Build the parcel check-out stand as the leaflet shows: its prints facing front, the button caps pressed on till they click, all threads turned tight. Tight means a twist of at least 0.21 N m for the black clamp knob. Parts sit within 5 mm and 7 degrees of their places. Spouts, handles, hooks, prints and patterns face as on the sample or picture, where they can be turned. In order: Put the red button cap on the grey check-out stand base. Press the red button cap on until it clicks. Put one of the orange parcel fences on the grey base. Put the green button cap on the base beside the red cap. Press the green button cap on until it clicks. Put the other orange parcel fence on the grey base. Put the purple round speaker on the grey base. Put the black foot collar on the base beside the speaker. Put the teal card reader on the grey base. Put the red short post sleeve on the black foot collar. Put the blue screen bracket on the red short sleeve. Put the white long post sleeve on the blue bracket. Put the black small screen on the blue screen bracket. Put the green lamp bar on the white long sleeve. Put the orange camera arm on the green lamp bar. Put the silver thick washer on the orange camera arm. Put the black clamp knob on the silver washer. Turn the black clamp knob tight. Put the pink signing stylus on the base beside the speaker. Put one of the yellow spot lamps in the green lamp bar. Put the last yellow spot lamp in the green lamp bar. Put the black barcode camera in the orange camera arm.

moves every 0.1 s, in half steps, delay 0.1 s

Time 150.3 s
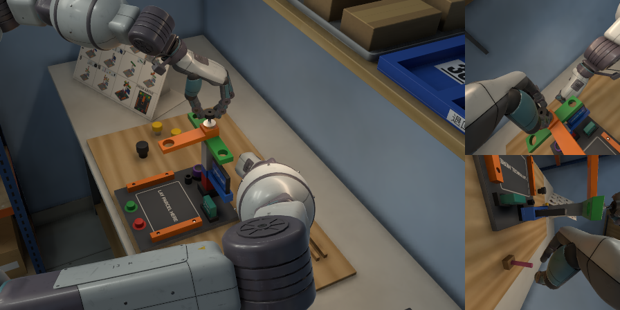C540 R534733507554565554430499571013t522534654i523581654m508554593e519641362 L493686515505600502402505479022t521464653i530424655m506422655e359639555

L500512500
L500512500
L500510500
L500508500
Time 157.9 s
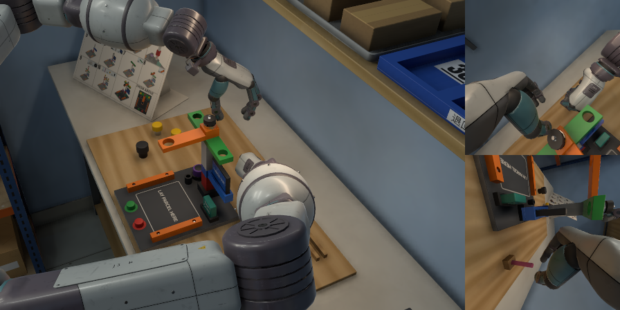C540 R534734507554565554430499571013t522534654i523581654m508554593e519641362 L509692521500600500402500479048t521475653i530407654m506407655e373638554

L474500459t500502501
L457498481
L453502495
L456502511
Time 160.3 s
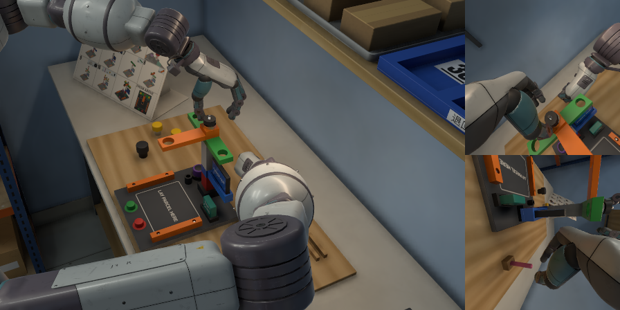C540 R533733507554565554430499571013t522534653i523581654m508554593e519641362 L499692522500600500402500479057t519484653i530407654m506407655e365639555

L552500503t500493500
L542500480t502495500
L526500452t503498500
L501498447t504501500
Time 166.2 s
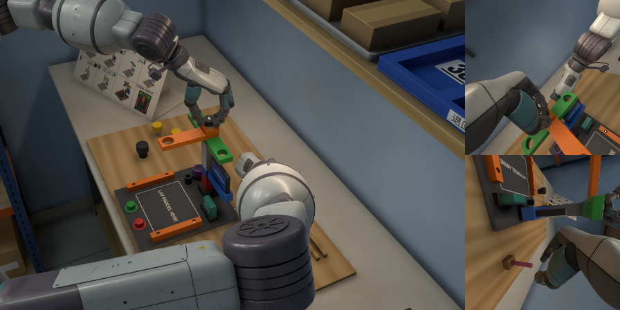C540 R534733507554565554430499571013t522534653i523581654m508554593e519641362 L494692515505600501400505496019t525465653i530426654m505426654e358641555

L499500502498536499500
L500498503498538499500t496472490
L500500503500538500500
L500500503500536500500
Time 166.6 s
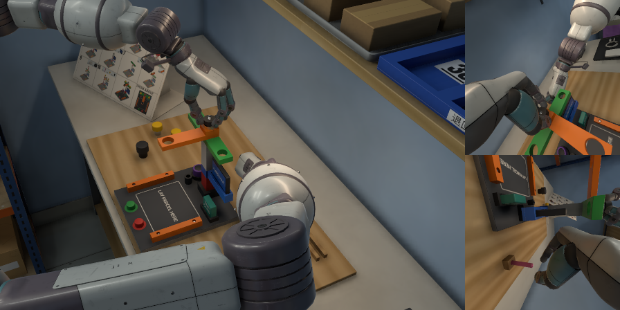C540 R534733507554565554430499571013t522534654i523581654m508554593e519641362 L493692515505600500403505522019t525466653i530426654m505426654e357642556

L500500500500528500500t494472490
L500500500500518500500
L500498500499514502500
L500500500499514502500t491472490
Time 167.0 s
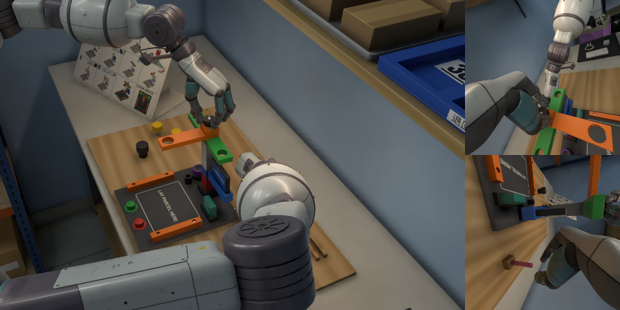C540 R534734507554565554430499571013t522534654i523581654m508554593e519641362 L493692516505600499409505541019t527465653i530426654m504427654e359644556

L498500499501496498500
hold
Lt489472490
L500500500
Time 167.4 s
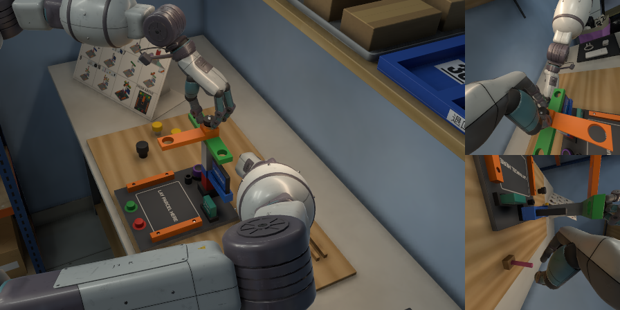C540 R534734507554565554430499571013t522534654i523581654m508554593e519641362 L493692516505600499409505540019t526465653i530425654m504427654e358644556

hold
R500508500 Lt494485496i500511496m501507497
R500524500 Lt500499500i500501500m500501500
R501540498 Lt500501500i500499500m500499500
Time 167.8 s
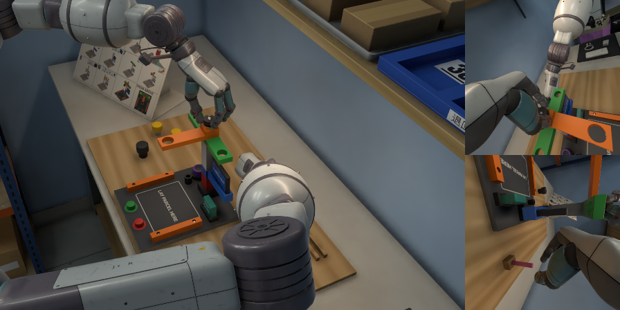C540 R534735507554565554430499571013t522534654i523581654m508554593e519641362 L493692516505600499409505540019t526466653i530425654m504427654e358644556

R501546498
R500544500t500504500i500499501 Lt499500500i500500499m500499500
R500538500t500506500i500497501 Lt499501500i500499500m500499500
R500530500t500506500i500496500 L500500500t499504500i500496500m500495500
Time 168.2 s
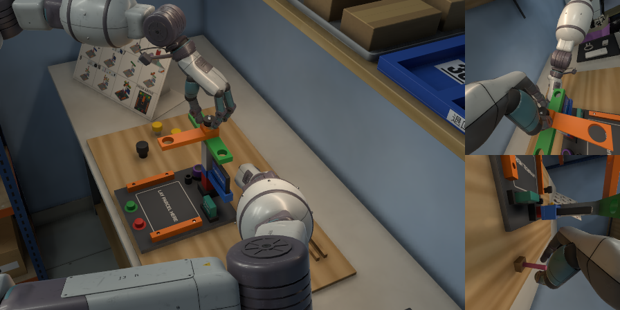C540 R534744507554565554430499571011t522536654i523581655m508554593e520651362 L493692516505600499409505541023t527468653i530423654m504425655e358644556

R500516500t500505500i501493500 Lt496508500i499489500m501489499
Rt500505500i501493500 Lt496509500i499486500m501487499
Rt499505500 Lt496505500i500491500m502489500
Rt499505500i500494500 L500488500t498501500
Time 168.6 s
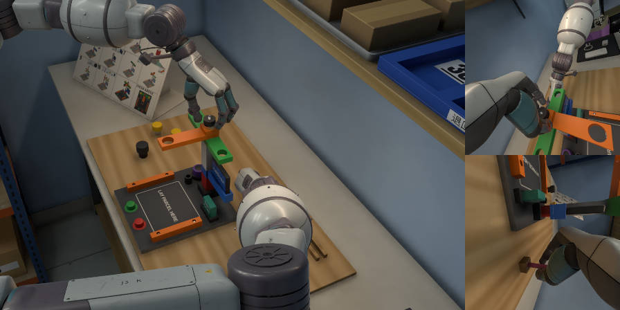C540 R534747507554565554430499571001t522542654i524574655m508554593e520655362 L493692515505600499409505541043t523475653i529411654m505413654e359644556

Rt500501499i500497499 L500462500t499498500m501498501
Rt501504498i501494498m500500498 L493450515500496500500t499501500i500498500m500497500
Rt501507497i501492497m501499496 L478464547499484502500i500497500e470490499
Rt501508498 L465490577499474502500e446502500
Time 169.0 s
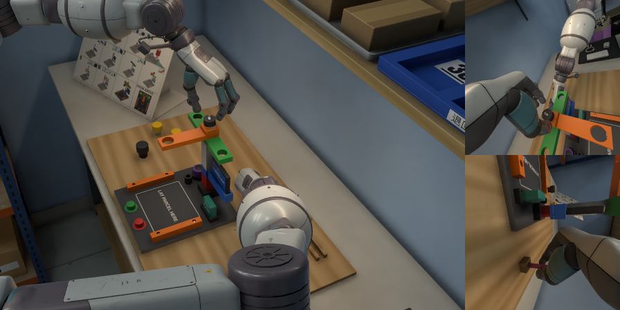C540 R534747507554565554430499571000t521543653i524572655m508554592e520655362 L492685518505600499408505538046t522476653i530409655m506409654e358642556

Rm500500496 L458514594500470500500e436514500
Rm500500496 L458538597500466500500e437522499
Rm500500496 L463548591500464500500e438520497
Rm500500496 L467562581500464500500e447520496
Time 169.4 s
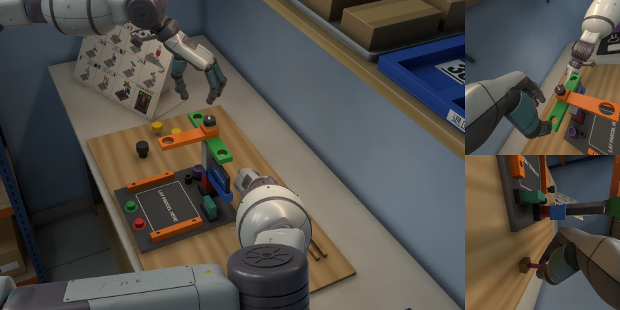C540 R534747507554565554430499571000t521544653i524571655m509554587e520655362 L483689538505600499401505516049t522477653i530407655m506407654e345645556

L469574575502466501500
Rm500500496 L471582569502468501500
L473584566502470501500
Rm500500496 L472588564503474500500
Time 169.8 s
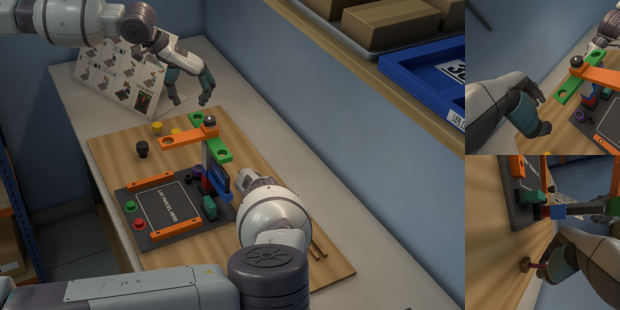C540 R534747507554565554430499571000t521544653i524571655m509554583e520655362 L477705553504600500401504491049t522477653i530407655m506407654e336649555

L471588562501478498500
Rm500501498 L468588559500478500500
L468588559500476500500e480512497
Rm500502499 L471588556501476498500e487510497
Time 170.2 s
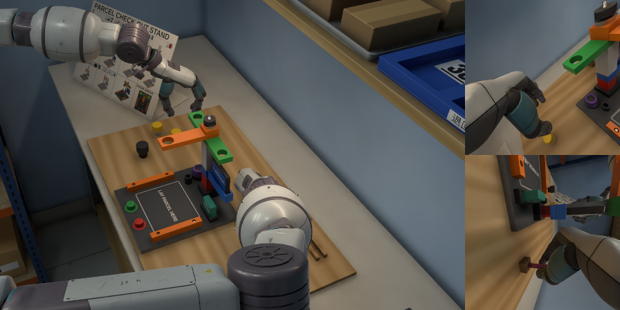C540 R534747507554565554430499571000t521544653i524571655m509554579e520655362 L470723567504600501404504473049t522477653i530407655m506407654e330654554

L472586554503474500500
L474576546502476501500
L481556533500484500500
L489534520
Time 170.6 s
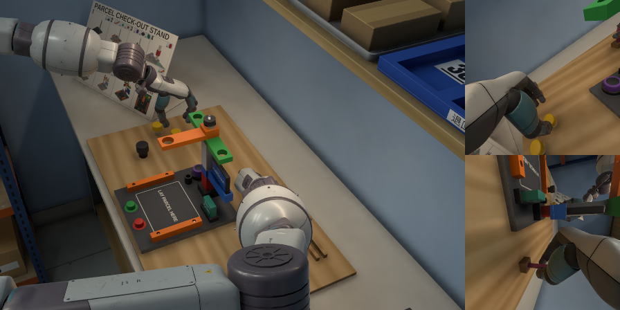C540 R534747507554565554430499571000t521544653i524571655m509556579e520655362 L464740578504600502410504457049t522477653i530407655m506407654e329657554

L497514508
L499504502
hold
hold
R500482500
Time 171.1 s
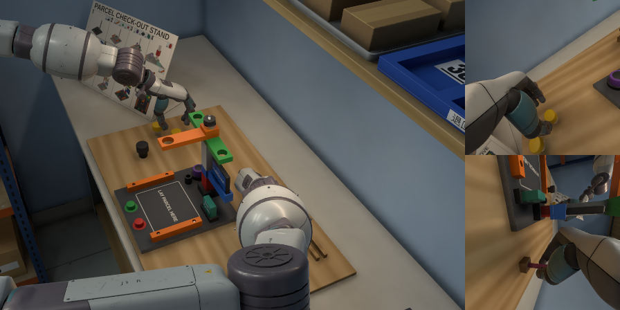C540 R534747507554565554430499571000t521544653i524571655m509556579e520655362 L464743579504600502410504456049t522477653i530407655m506407654e329658554

R500464500
R501452498
R501452496
R512444484
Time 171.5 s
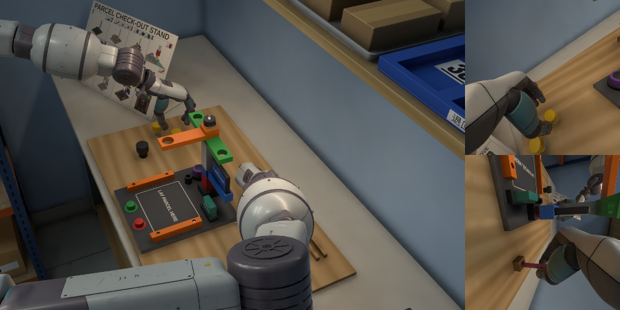C540 R534741507554565554430499571000t521544653i524571655m509556579e520649361 L464743579504600502410504456049t522477653i530407655m506407654e329658554

R525440466
R535458436500504500500
R533484414499506502500
R510496413499508502500
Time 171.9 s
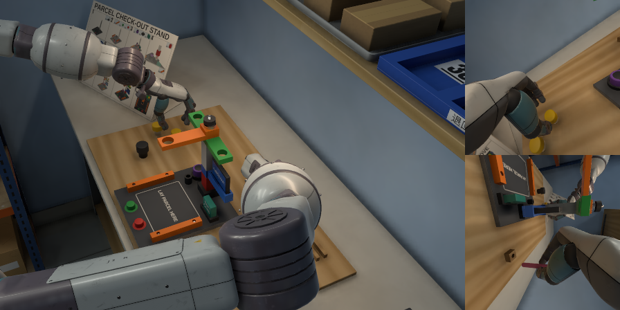C540 R538729500554564554430499572000t521544653i524571655m509556579e519634357 L463743580504600502410505456049t522477653i530407655m506407654e329658554

R484484426500510500500
R458484434500512500500
R435468446500516500500e498614396
R413464462500518500500e492594433
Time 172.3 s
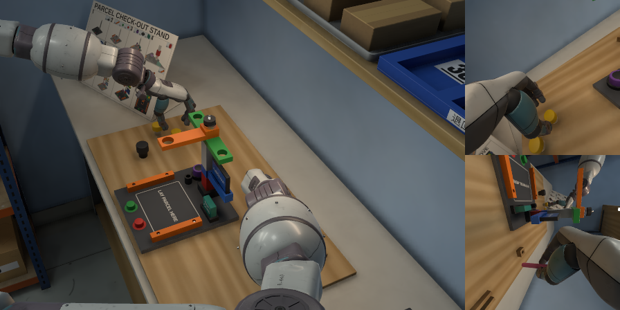C540 R538728484557565550435499576000t521544653i524571655m509556579e521649332 L464744579504600502410504456049t522477653i530407655m506407654e329658554

R400466474501520498500e492578465
R395478488501520498500
R392490501500520500500
R392504511500520500500
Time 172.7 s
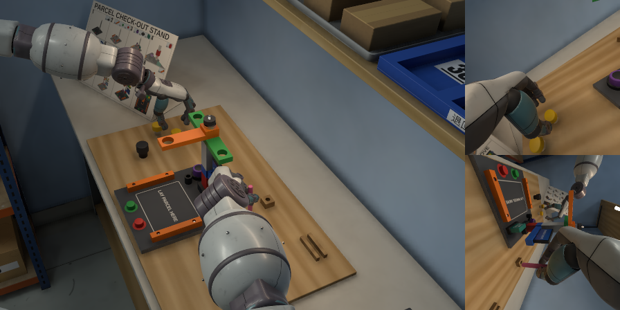C540 R516721476564565541447499585000t521544653i524571655m509556579e520667323 L463743579504600502410505456049t522477653i530407655m506407654e329658554

R393516522500522500500e498564580
R395526532500524500500e495566603
R401536544501524498500e487568620
R406544553500524500500t502507498e477570632
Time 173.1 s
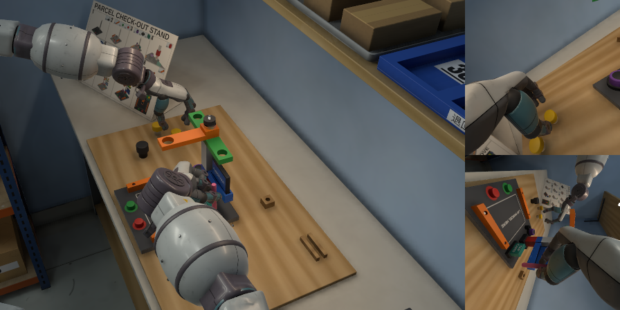C540 R494723479570565530462499592000t521544653i524571655m509556579e519680339 L464743579504600502410504456049t522477653i530407655m506407654e329658554

R415546562498524499500e466568642
R424546573498526499500e454564648
R439540587498530499500e443554652
R456526600500532500500e436536651
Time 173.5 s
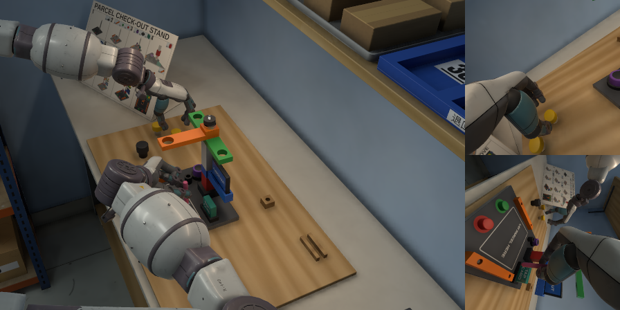C540 R476732491574565516480499598000t522544653i524571655m509556579e512695367 L464744579504600502410504456049t522477653i530407655m506407654e329658554

R480510609500532500500e435518640
R504492611500532497500e437500624
R523480605500528497500e444486606
R528486586500522500500e457486580
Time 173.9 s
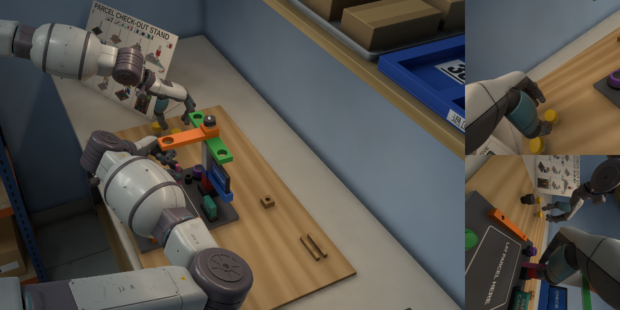C540 R472734512576565497505499600000t522544653i524571655m509556579e499700397 L464743580504600502410504456049t522477653i530407655m506407654e329658554

R522508553500512500500
R514522524501504498500
R509516507501500498500
hold
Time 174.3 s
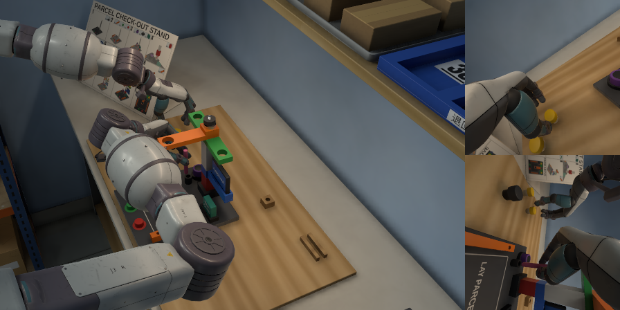C540 R476734525575565488516499599000t522544653i524571655m509556579e492699408 L464744580504600502410504456049t522477653i530407655m506407654e329658554

hold
hold
hold
hold
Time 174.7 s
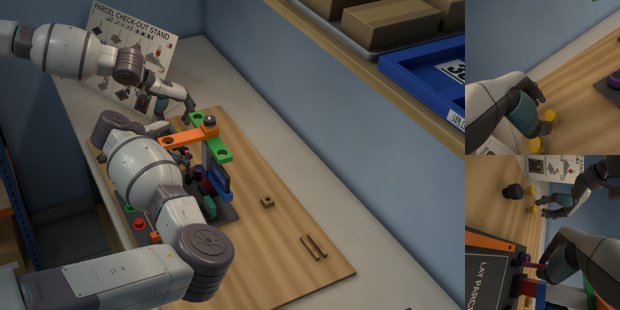C540 R476735525575565489516498599000t522544653i524571655m509556579e492699408 L464743579504600502410504456049t522477653i530407655m506407654e329658554

R500502500
R501506498502500501500
R501510498503500502500
R500512500
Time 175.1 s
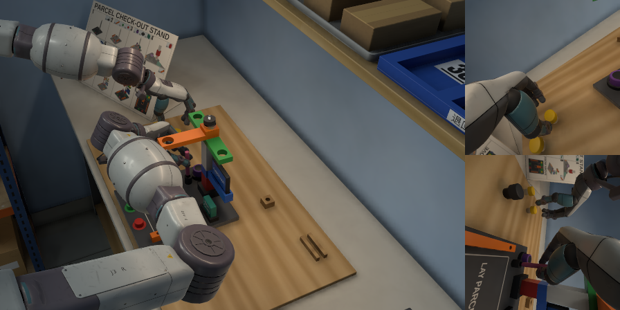C540 R476736525575565489516498599000t522544653i524571655m509556579e492700408 L464743579504600502410504456049t522477653i530407655m506407654e329658554

R500512500
R500512500
R500512500
R500512500
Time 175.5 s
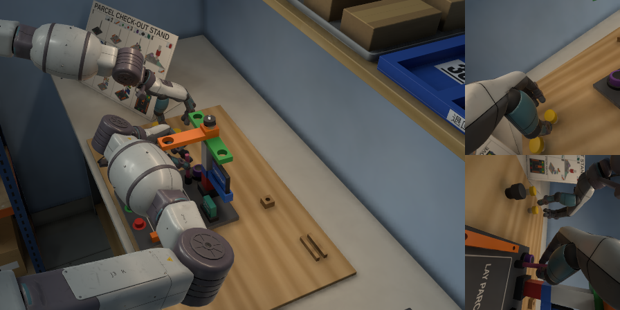C540 R476738525575566490516497599000t522544653i524571655m509556579e492701407 L464743579504600502410504456049t522477653i530407655m506407654e329658554

R500512500
R500512500
R500512500
R500510500
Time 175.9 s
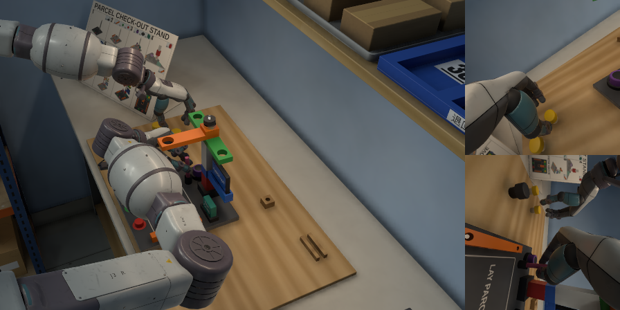C540 R476741525575566490516497599000t522544653i524571655m509556579e491703407 L464743579504600502410504456049t522477653i530407655m506407654e329658554

R500510500
R500510500
hold
hold
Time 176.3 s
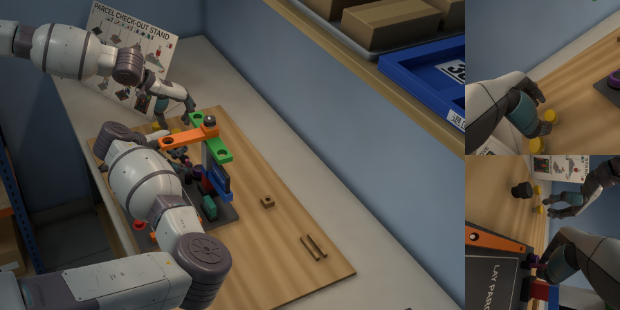C540 R476743525575566490516497599000t522544653i524571655m509556579e491704406 L464743579504600502410504456049t522477653i530407655m506407654e329658554

L500502500
Rt501503499i501497499 L501516496502498501500
Rt500499500i500501500 L502530491t500498500i500501500m500501500
L503536490t500494500i500505500m500505500
Rt500499500 L505530491
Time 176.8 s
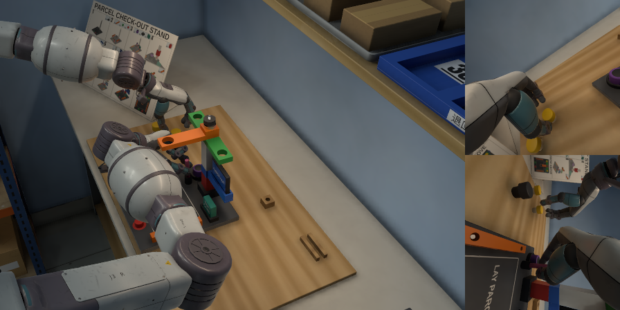C540 R476743525575566490516497599000t522543653i524572655m509556579e491704406 L464747579503600503411504455049t522477653i530407655m506407654e330658554

Rt500499500i500501500 L504518495i500505500m500505500
Rt500498500 L501506498t500496500i500505500m500505500
Rt500495500i499506500m500500501 Li500505500m500505500
Rt500494500i499506500m500498505 Lt500497500i500505500m500505500
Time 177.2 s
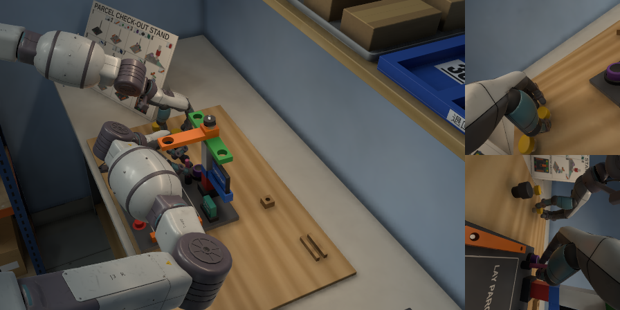C540 R476743525575566490516497599003t521542653i524574655m509556579e491704406 L464751577503600503411504455037t522471653i530413655m506414654e331659554

Rt500496500m500496507 Lt500496500i500505500m500505500
R497500500m500500507 Li500505500m500505500
R475494506m500500504e492494517 Lt500496500i500505500m500505500
R449486506m500500503e483494525 Lt499501500i500502500m500499500
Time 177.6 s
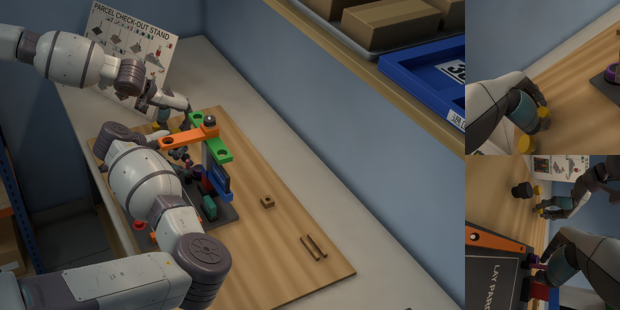C540 R476743525575566490516497599009t521537653i523580655m509553585e491704406 L464751577503600503411504455028t522467653i530419655m506419654e331659554

R440478483501500508500t500496500i499504500m500500503e491504508 Lt500494498i500503499m500501499
R443476452502500520500t500493500i499507499e507516478 Lt501487497i500506498m500503499
R462478419504500531500t500490500i499510499m500500503e526530442 Lm500504499
R476480399504500537500t500489500i499511500m500500503e536536416 Li499507498
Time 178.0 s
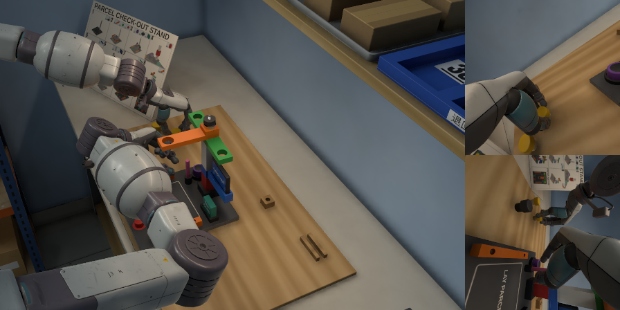C540 R465739521570571491516497599014t521534653i523583655m509554589e490705407 L464751578504600502411504455026t522466653i530421654m506420654e331659554

R487484388503500538500t500488500i499511500e537540402 Lt501490498i499506498
R492486389503500538500t500491500i499509500m500501502e531542394
R501490389503500538500t500494500e528540384
R511490389502500540500e525536375
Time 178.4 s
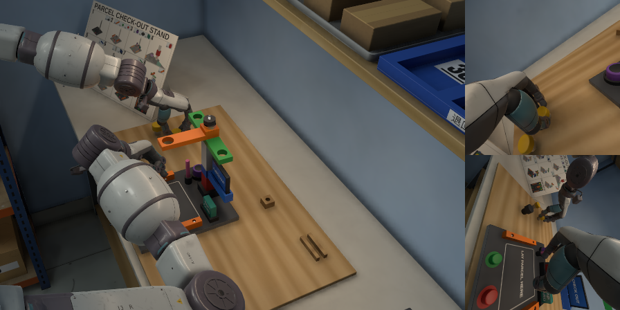C540 R460736499549587494516498599034t521520653i522596655m509554592e497713387 L464751577503600503411504455025t522466653i530421654m505420655e331659554

R533482394502502540500e526526367
R553472401503502538500e525510366
R566472414503500538500e520502368
R568478427503500535500e515498379
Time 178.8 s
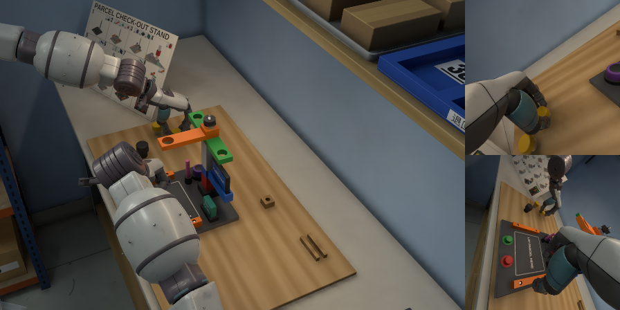C540 R464732477523597497516499599038t521518653i521598654m509554593e502719359 L464751577504600503411504455025t522466653i530421654m505420655e331659554

R556484445502500530500
R539490464502500520500
R521496483500500510500
hold
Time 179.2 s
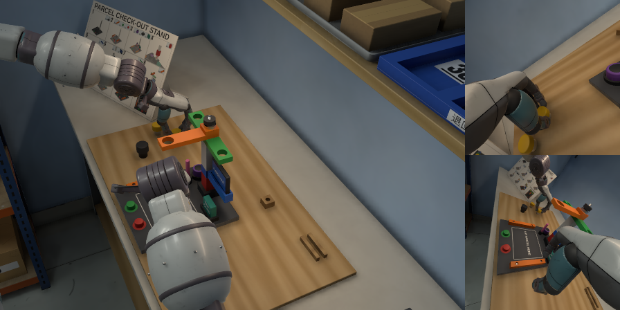C540 R475729465502600500515500599038t521518653i521598654m509554593e504718339 L464751577504600503411504455025t522466653i530421654m505420655e331659554

hold
hold
L505476497
L512452492500502500500
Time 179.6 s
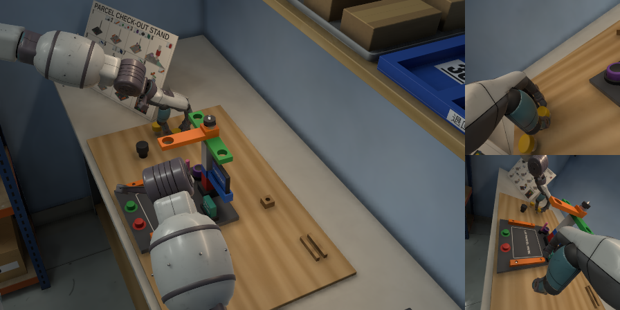C540 R475729464500600499515501599038t521518653i521598654m509554593e504718338 L464751577504600503411504455025t522466653i530421654m505420655e331659554

R500498500 L530432478500506500500i500507498m501505498
L549424465500506500500i500506498m501504498e526478506
L562418455500506500500
L563418453500506500500t500490498
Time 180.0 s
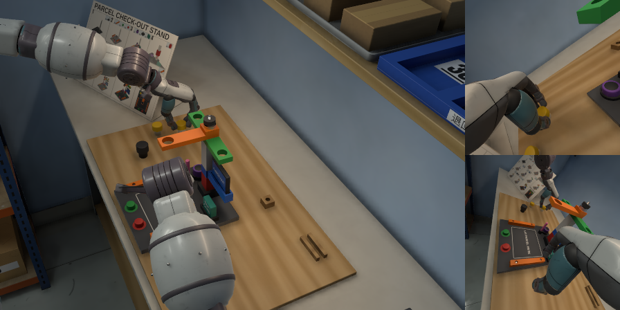C540 R475729464500600499515501599038t521518653i521598654m509554593e504718338 L470738573504600503409505458025t522466653i530421654m506420654e334657555

L563420450500506500500
L561420449500504500500
L559422448500504500500e556472504
L559422445500506500500e557468502
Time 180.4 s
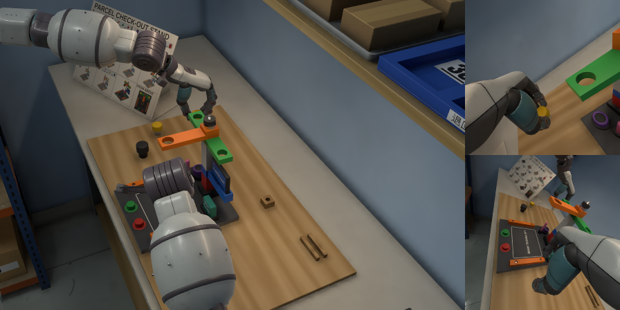C540 R476729464500600499515501599038t521518653i521598654m509554593e504718338 L484721563504600502408505461025t522466653i530421654m506420654e343652556

L557424441500506500500e556468501
L551426436499504502500e554474500
L546424429500504500500e551472497
L540426424500506500500e548464495
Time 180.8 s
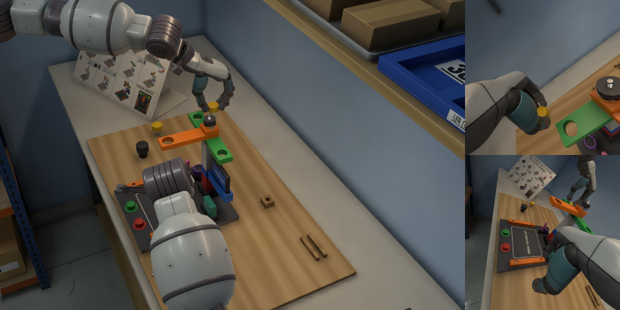C540 R476729464500600499515501599038t521518653i521598654m509554593e505718339 L496704550504600502407504465025t522466653i530421654m506420654e355646556

L532430418500506500500
L526438413500506500500t501490498m500504499
L519446408500506500500
L513454403500506500500t501488497i500506499e540470491
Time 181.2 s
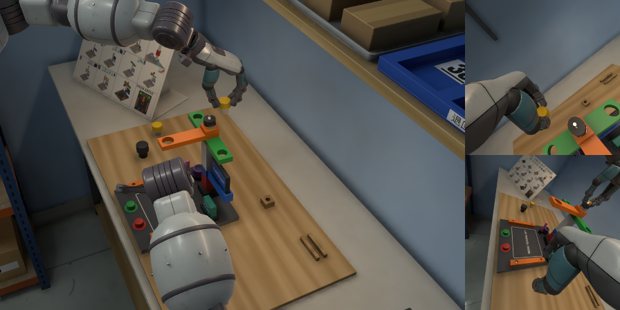C540 R475729464500600499515501599038t521518653i521598654m509554593e504718338 L503689532504600502405505468025t522466653i530421654m506420654e365639555

L504474396500508500500t501490498i500505499e535476492
L493498393499510502500t501488497i499507498m500505498e531488494
L487518398499512502500t501487497i499508498e524494496
L484534411500512500500t502485496i499509498m500506498e521498496
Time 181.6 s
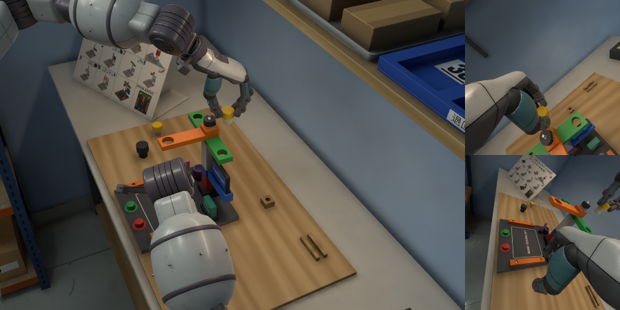C540 R476729464500600499515501599038t521518653i521598654m509554593e504718338 L504683510504600502404505474025t522465653i530421654m506420654e373635553

L489542443
L496542473497502500500
L498526493i500509497
Lt500491498i500506498m501504499
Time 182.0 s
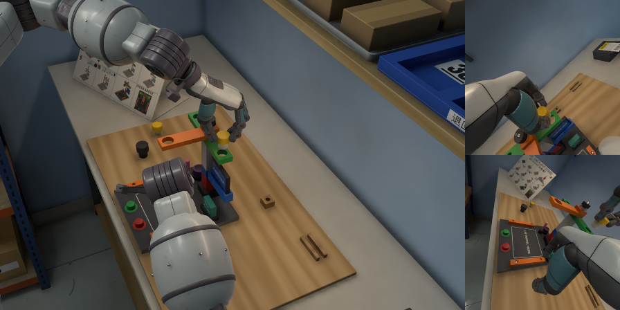C540 R476729464500600499515501599038t521518653i521598654m509554593e504718338 L502691497504600502402505479024t522465653i530421655m505420654e377636553

hold
hold
Lm500504498
L502504501
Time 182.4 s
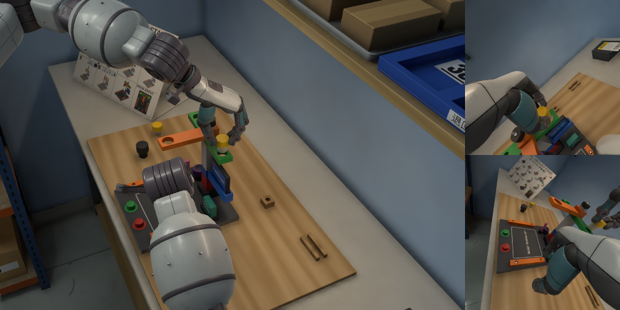C540 R475729464500600499515501599038t521518653i521598654m509554593e504718338 L502692497504600501402504479025t522466653i530421654m506420655e376637553

L502510501
L502512501499502502500
L500512500
L500510500500500500500
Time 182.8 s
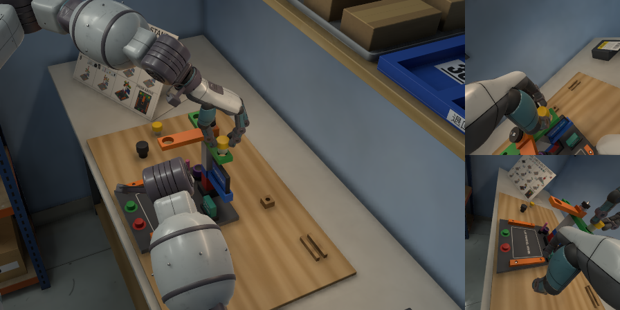C540 R476729464500600499515501599038t521518653i521598654m509554593e504718338 L502694497504600501402504480025t522466653i530421654m506420654e377637553

L498512499
L498512499
L500512500
L502512501
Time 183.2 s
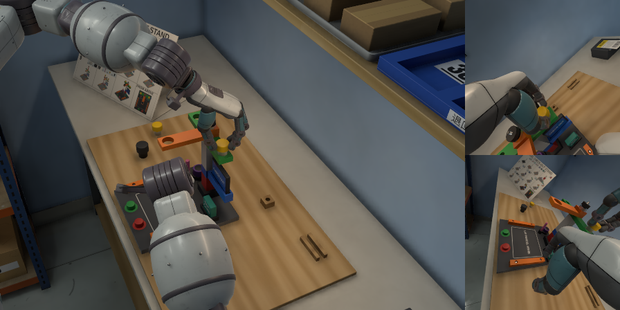C540 R475729464500600499515501599038t521518653i521598654m509554593e504718338 L502696497504600501402504480025t522466653i530421654m506420654e377639553

L500512500
L500510500
L500510500
L500508500
